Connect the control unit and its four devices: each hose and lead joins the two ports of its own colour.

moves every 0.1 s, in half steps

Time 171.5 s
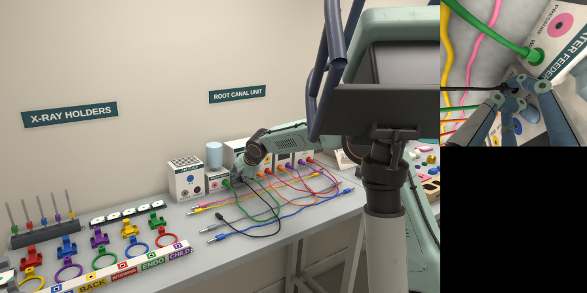C522 R517633498475577559465436569024t500528602i511490639m486490640e583558395

R503504495t500500499
R501504496
R500502500i481503492m520502492
Rt500500501m520501491
R498502502i481501491
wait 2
Rt500500501i509506499m491506499
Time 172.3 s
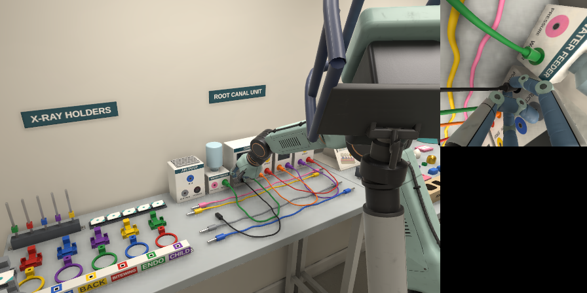C522 R518633496473577558467436569021t500528602i511494642m486495642e584556394

hold
Ri509506499m491506499
Rt500500499i511509502m490508501
Ri504508504m498508503
Ri500512506m502505504
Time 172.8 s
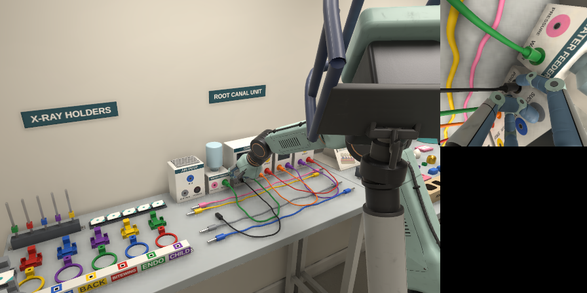C522 R518633497473577558467436569034t500528602i521502641m475505642e584557394

Ri495514505m505503504
Ri493516504m508504503
Rt500500501i495517504m509505503
Ri498520505m508507502
Ri503521505m505507500
